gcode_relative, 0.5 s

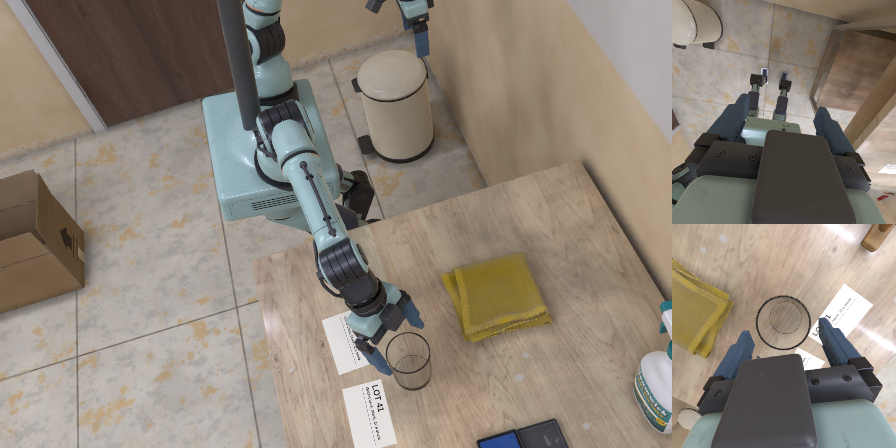R 41 -755 108, 22 -26 -94, -76 -65 0, 94. L 292 -58 167, 0 0 -100, 0 -100 0, 94. Camera 19 -1342 1267, -2 61 -79, 95 -23 -19

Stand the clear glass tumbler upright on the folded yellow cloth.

T1 G91 G1 X10.3 Y-11.7 Z-42.6
